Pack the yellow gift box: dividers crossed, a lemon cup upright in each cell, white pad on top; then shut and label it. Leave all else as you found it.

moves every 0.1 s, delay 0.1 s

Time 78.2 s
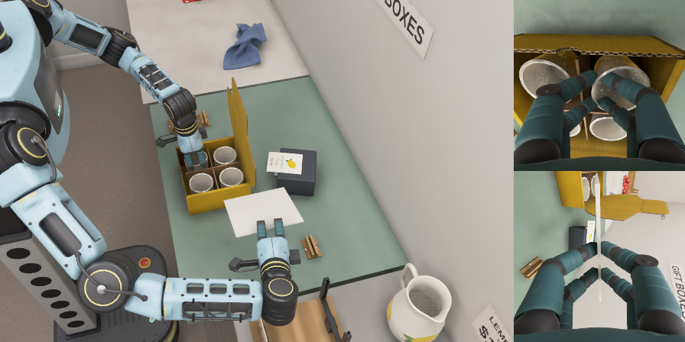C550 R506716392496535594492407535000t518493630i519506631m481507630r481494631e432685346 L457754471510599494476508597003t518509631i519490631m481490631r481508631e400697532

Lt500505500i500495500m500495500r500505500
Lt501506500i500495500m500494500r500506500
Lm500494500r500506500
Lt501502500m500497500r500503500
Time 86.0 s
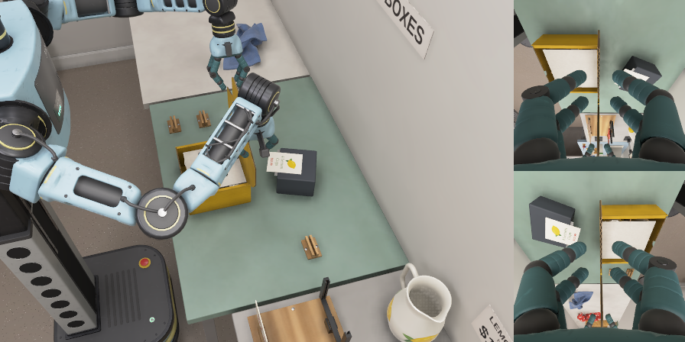C550 R497705443494597525403500476028t518478631i519522631m481522631r481478631e454673371 L482706504506597475597500524028t519522631i519478631m481478631r481522631e410669548

R498519499500501499500 L498518502501499499500
R498516499 L498515501
R499514499 L498514500
R499512499 L499512500500500500500
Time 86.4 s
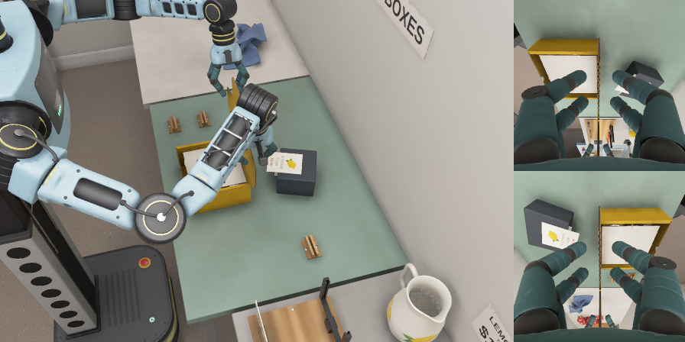C550 R497712443495597525403501477028t518478631i519522631m481522631r481478631e453675371 L482712504507597476597499524028t519522631i519478631m481478631r481522631e409671548

R499510499t500505500i500495500m500495500r500505500 L499510500t500494500i500505500m500505500r500495500
R499506500
Ri500495500r500505500 Lt500494500m500505500r500495500
Rt500505500i500495500m500495500r500505500 L498500499t500494500i500505500m500505500r500495500
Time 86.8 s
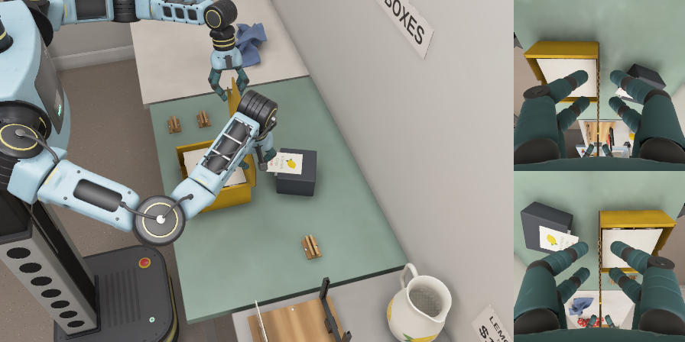C550 R497716443495597525403501477020t518482631i519518631m481518631r481482631e452676371 L482715504507597475597499524019t519517631i519482631m481482631r481518631e408672548

Rt500505500i500495500m500495500r500505500 Lt500494500i500505500m500505500r500495500
Ri500495500r500505500 Lt500494500m500505500r500495500
Rt500505500i500495500m500495500r500505500 Lt500494499i500505500m500505500r500495500
Rt500505500i500495500m500495500r500505500 Lt500494499i500505500m500505500r500495500
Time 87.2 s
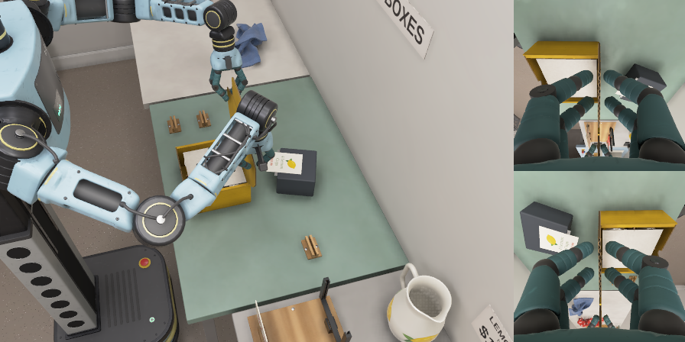C550 R497716443495597525403501477010t518487631i519513631m481513631r481487631e452676371 L482715504507597475597499524008t519511631i519486631m481487631r481513631e408672548

Rt500505500i500495500r500505500 Lt500494500m500505500r500495500
Rt500505500i500495500m500495500r500505500 Li500505500m500505500r500495500
Rt500505500i500495500m500495500r500505500 L499499500t500501500i500502500m500501500r500495500
Rt500501500i500499500m500499500r500503500 Lt500497499i500503499m500503499r500498499
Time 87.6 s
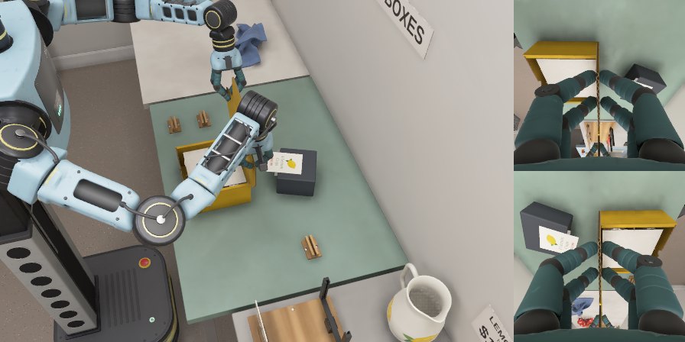C550 R497715443495597525403501477000t518492632i519509632m481509631r481492632e452676371 L482715504507597475597499524000t519506632i519490632m481491632r481508631e408672548

Rt500504498i500493497m500494497r500507497 Lt500493496i500509496m500509496r500493496
Rt500508495i500487493m500488493r500512493 Lt500489495i500514493m500515493r500487493
R498500499500501500500t500510494i500483491m500484491r500516491 L499499500500499500500t500488494i500516492m500517491r500486492
R496499499500506500500m500485492 L497499499500494500500r500487493
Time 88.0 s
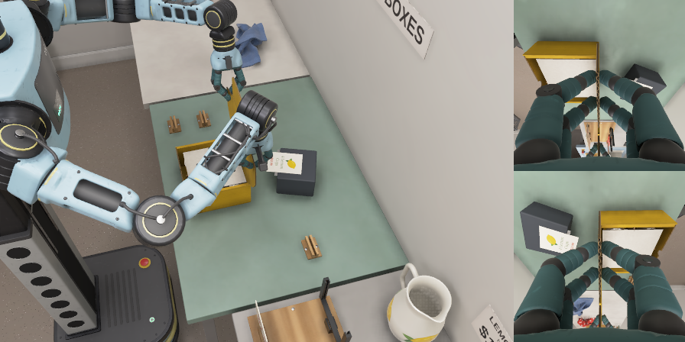C550 R497716443495597525403501477000t518493630i519507631m481507630r481493631e452677370 L482716504507597475597499524000t519505631i519491631m481492631r481506630e408672548

R494499498500511500500 L494499498500488500500m500516492
R492499498500517500500m500486493 L492499497500483499500
R491499499500520500500 L491499497500479499500e491500507
R489499499500525500500 L490499495499475500500
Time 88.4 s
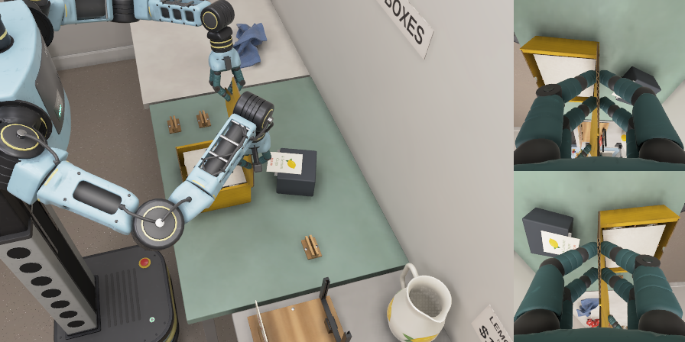C550 R495716443499597525400501495000t518493630i519507631m481507630r481494631e451678368 L480716503512597477591499541000t519505631i519491631m481492631r481506630e406673550

R488499500501528500500 L490499494499471500500
R485499502501534500500 L489499491499466500500
R483499504501538499500 L488499489500461499500
R481499506501543498500i500487493r500514493 L486500486500456498500
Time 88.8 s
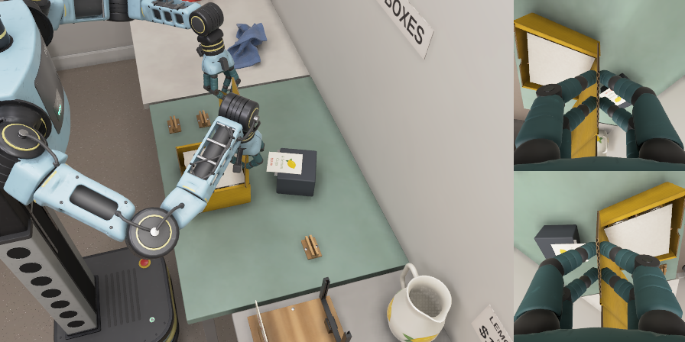C550 R492716443510596524406501533000t518492630i519506630m481508630r481494631e448680365 L477716501520597483569499572000t519505631i519491630m481492631r481506630e402674552

R479500508502546498500 L486500484499453497500
R477502511504549496500 L486502481499451494500
R476503512505550494500 L485503479498450492500t500489495r500489495
R474505512507548491500 L484505478498451489500
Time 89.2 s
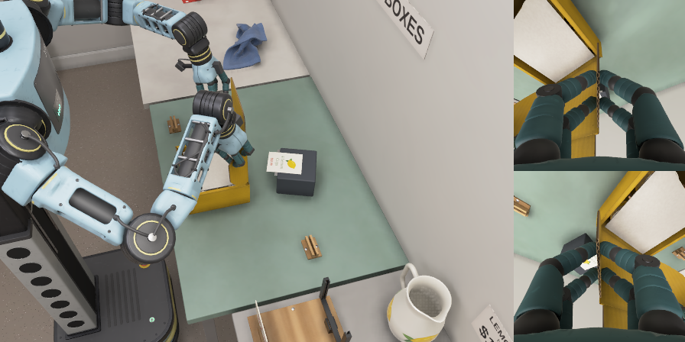C550 R486716445524595518433503574000t518493630i519506630m481507630r481493631e446685367 L473716496530595495526497597000t519505631i519491630m481492631r481506630e402678550

R474507511509544489500 L484507478497455486500
R474510509510536487500 L482509481498463483500
R475512506510527485500 L481511484499473481500
R476513502508516484500 L480513489501484481500
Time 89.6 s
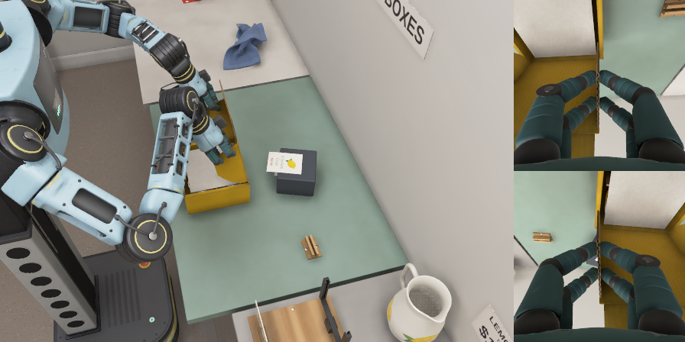C550 R477719448547588510481499598000t518493630i519507630m481507630r481493631e441693371 L467719489546588513471500596000t519505631i519491630m481492631r481506630e401685545

R478514499507507483500 L481514492502493482500
R481514497504500484500 L482513496503499484500
R484514496503497486500 L484512497504502486500
R487512496501495488500 L487511499505504489500
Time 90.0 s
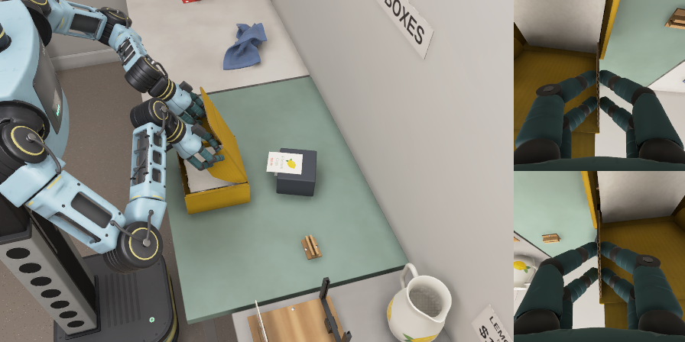C550 R471723448563576512486496599000t518493630i519507630m481507630r481493631e436696366 L461723487562577518467504594000t519505631i519491630m481492631r481506630e395689546

R489511496500495489500 L489510499505504490500
R491511496499495491500 L490509500505504492500
R492509497499496492500 L492507500504504493500
R495506498 L495504500
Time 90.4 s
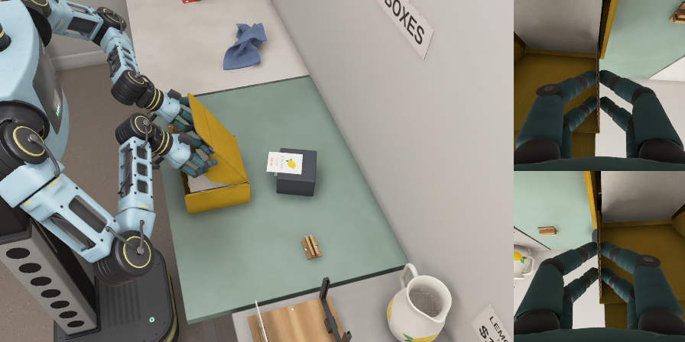C550 R468726446571568516481498598000t518493630i519507630m481507630r481493631e433697362 L457726487570569519472502596000t519505631i519491630m481492631r481506630e391690548

R497504499500498497500
L499500500500500499500
hold
hold
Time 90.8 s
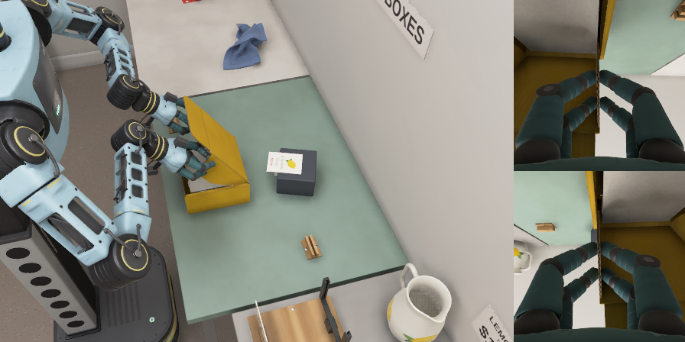C550 R467726446573566517479498598000t518493630i519507630m481507630r481494631e432697361 L457727487572567519473502596000t519506631i519491631m481492631r481506631e390690548

Lt500492496i500511495m500513494r500491496
Rt501509496r500515492 Lt500497499i500504499m500504498r500497499
Lt500501500i500499500m500499500r500501500
Lt500503500i500497500m500497500r500503500
Lt500505500i500495500m500495500r500505500
Lt500515500i500486500m500486500r500515500
Lt500516499i500490500m500489500r500513500
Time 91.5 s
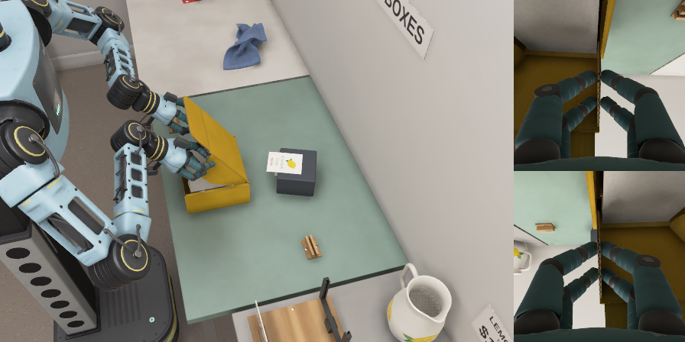C550 R467727446573567517479498598000t519493630i519507630m481507630r481494631e432697361 L457727487572567519473502596007t519511631i519488631m481488631r481510631e390690548

Lt499514498m500493500r500509500
Lt500504500
Lt500498500
Lt500496501
